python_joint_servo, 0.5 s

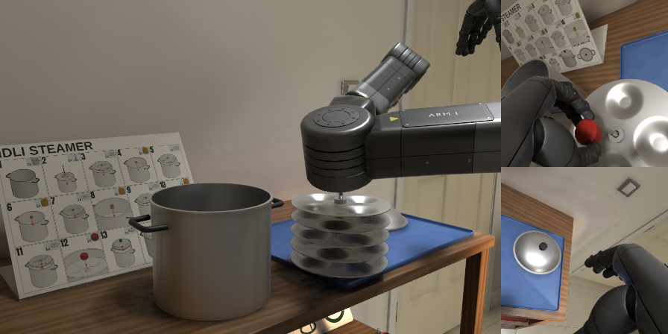R joints 116 5 -61 82 72 -115 70, 434 42 460, 0 0 -100, 100 0 0, 96, tips 15 -12 123, 21 106 124, 4 106 125, -13 107 122, -28 104 102. L joints 75 63 -56 120 53 -116 89, 431 362 222, 0 0 -100, -64 -77 0, 25, tips 15 -27 124, 24 -67 125, 6 -67 124, -10 -42 56, -22 -42 51. Torso joints 316. Base. Camera -410 841 403, 93 -32 -18, -33 -95 0
right.servo_j([2.019, 0.082, -1.064, 1.427, 1.254, -2.006, 1.219])
right.gripper.move(0.096)
right.move_thumb(0.015, -0.012, 0.123)
right.move_index(0.021, 0.106, 0.124)
right.move_middle(0.004, 0.106, 0.125)
right.move_ring(-0.013, 0.107, 0.122)
right.move_little(-0.028, 0.104, 0.102)
left.servo_j([1.307, 1.104, -0.969, 2.101, 0.932, -2.018, 1.558])
left.gripper.move(0.025)
left.move_thumb(0.015, -0.027, 0.124)
left.move_index(0.024, -0.067, 0.125)
left.move_middle(0.006, -0.067, 0.124)
left.move_ring(-0.010, -0.042, 0.056)
left.move_little(-0.022, -0.042, 0.051)
torso.move(0.316)
base.move(0.000, 0.000, 0.000)

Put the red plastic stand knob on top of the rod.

right.servo_j([2.021, 0.073, -1.067, 1.420, 1.253, -2.006, 1.220])
left.servo_j([1.304, 1.112, -0.968, 2.101, 0.933, -2.010, 1.554])
left.gripper.move(0.010)
left.move_thumb(0.016, -0.040, 0.120)
left.move_index(0.023, -0.059, 0.123)
left.move_middle(0.006, -0.062, 0.122)
left.move_ring(-0.011, -0.042, 0.057)
left.move_little(-0.021, -0.041, 0.052)
